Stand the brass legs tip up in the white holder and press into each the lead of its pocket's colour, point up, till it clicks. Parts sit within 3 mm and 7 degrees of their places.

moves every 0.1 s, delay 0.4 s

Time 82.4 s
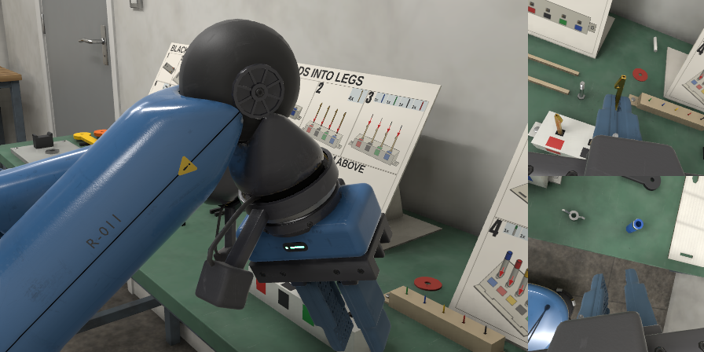C518 R517567351540590516582472451022e432561322 L516571425566549557568493427004e400556407

hold
L500500501500500500500
L500500501
hold
L500501499
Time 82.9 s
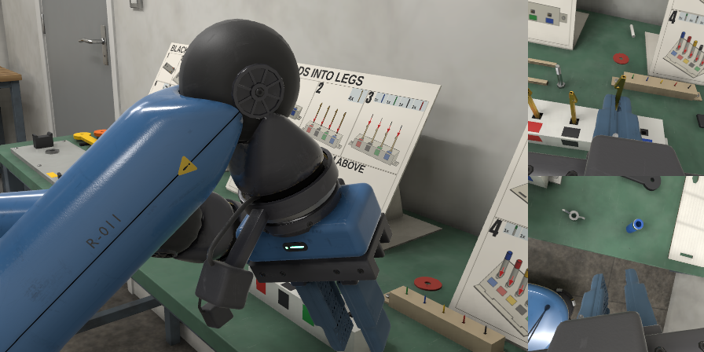C518 R517567351540590516582472451022e432561322 L516578415573542554559500419004e396557405

L501503499
L501505500
L500507500
L500508500
L500509500
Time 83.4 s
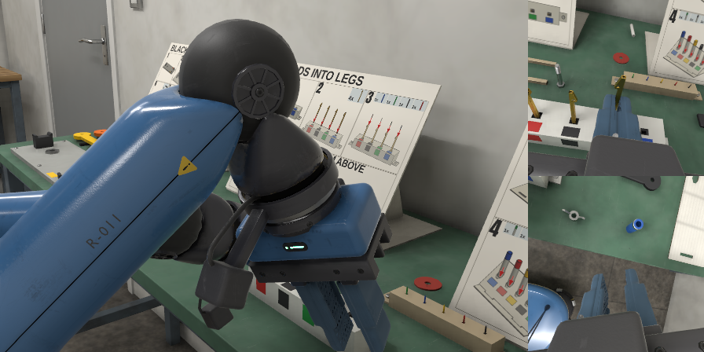C518 R517567351540590516582472451022e432561322 L517579415573542554559500419004e396557405

L500510500
L499511500
L500511500
L500509500
L500507500
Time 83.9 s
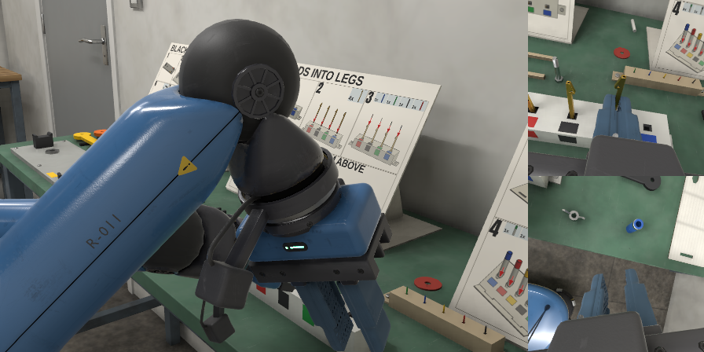C518 R517567351540590516582472451022e432561322 L517583415573542554559500419004e397557405

L500505500
hold
L499502500
hold
hold
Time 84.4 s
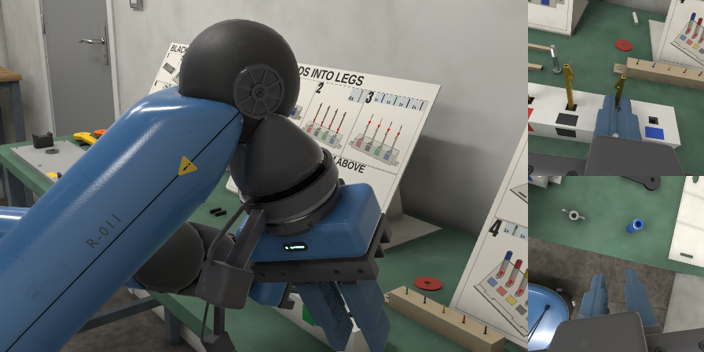C518 R517567351540590516582472451022e432561322 L517588415573542554559500419004e397557405

L500502500500500500518
hold
hold
hold
hold
hold
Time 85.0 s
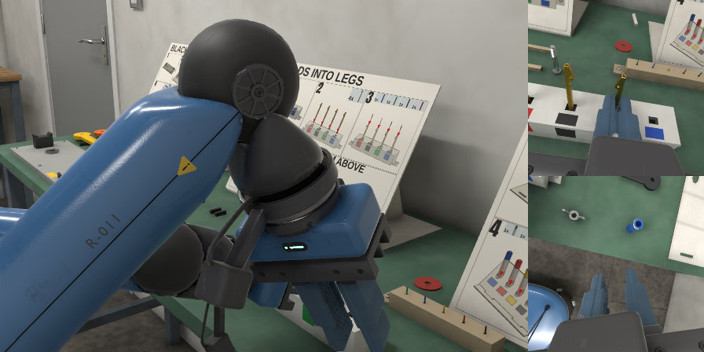C518 R517567351540590516582472451022e432561322 L517588415574541554559500419004e397557405

L497498498500500500514
L493495495
L486490497498497500500
L479485503494492499500
L473483515490486498500
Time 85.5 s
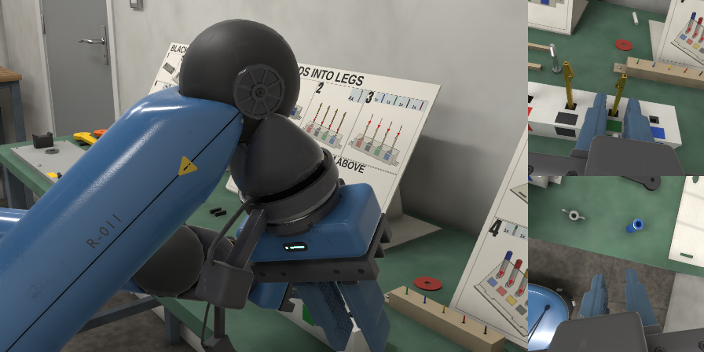C518 R517567351540590516582472451022e432561322 L517589415574541554559500419029e397557405

L468484527486481498500
L466487536484477497500
L466492539483476496500
L467495541483476496500
L468497542483475495500
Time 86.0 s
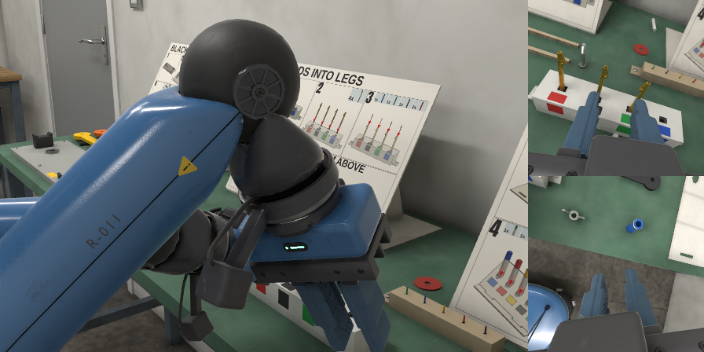C518 R517567351540590516582472451022e432561322 L506582419566547559570490430036e391558406

L468499544484475494500
L468501545485476494500
L469503546486476493500
L471503547487476493500
L471503549488477492500
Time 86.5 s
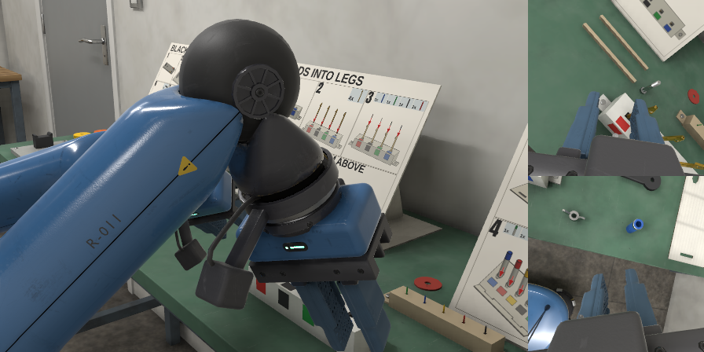C518 R517567351540590516582472451022e432561322 L488578440542563565591467473036e387560410

L471503549489477492500
L470504549490477492500
L470503549490477491500
L469503548490478491500
L469502546490478491500
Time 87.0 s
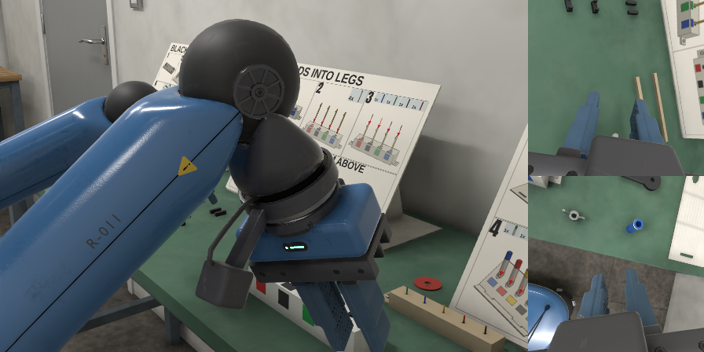C518 R517567351540590516582472451022e432561322 L472580467523576561586454524036e384560414

L468502545490477491500
L468502544489477491500
L469501543489477490500
L469500542489477489500
L470500542488478488500
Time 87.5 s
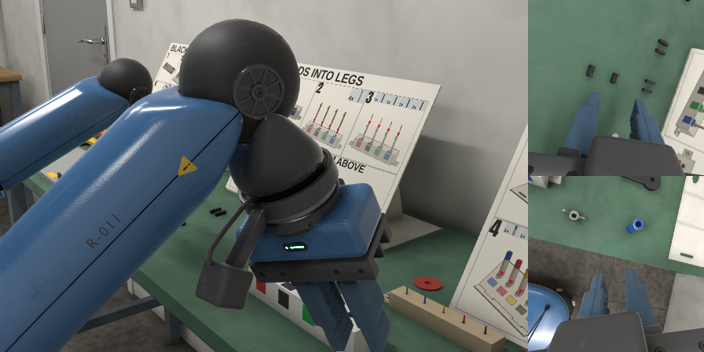C518 R517567351540590516582472451022e432561322 L456582493512585552558451565036e385559420

L470500542487479488500
L471499542488479487500
L472500541488479486500
L472501542489480485500
L471502543490480484500
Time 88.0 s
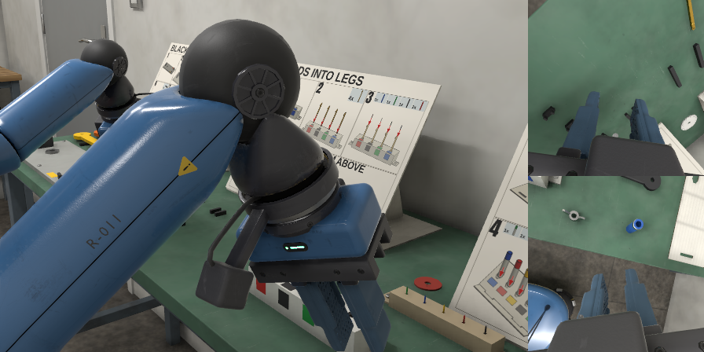C518 R517567351540590516582472451022e432561322 L439583517511593536514463592036e388557433

L472505540491481485500
L475508536493483486500
L481512528495486489500
L488515519497490492500
L494513510499495496500
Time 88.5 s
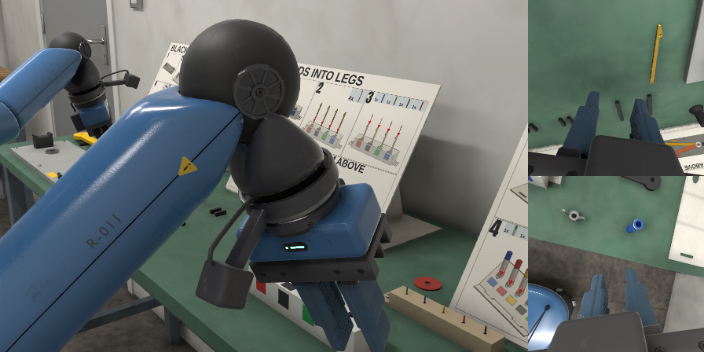C518 R517567351540590516582472451022e432561322 L424584541527594522470487594036e385550452

L497506504500498499500
hold
hold
L501500499
hold
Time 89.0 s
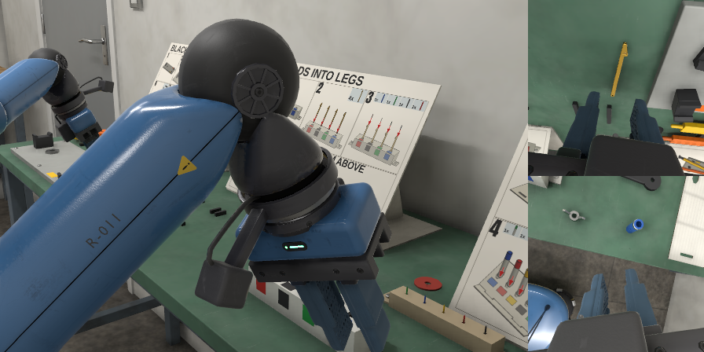C518 R517567351540590516582472451022e432561322 L416591552537591520451501587036e380545462

hold
hold
L501500499
hold
hold
hold
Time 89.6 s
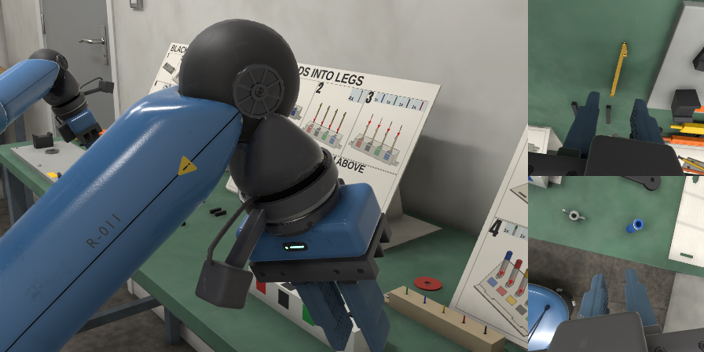C518 R517567351540590516582472451022e432561322 L416591552537591521451500587036e380545462

L499507500500500500484
L499514499
L499517499
L500517499
L500515499
L500513499
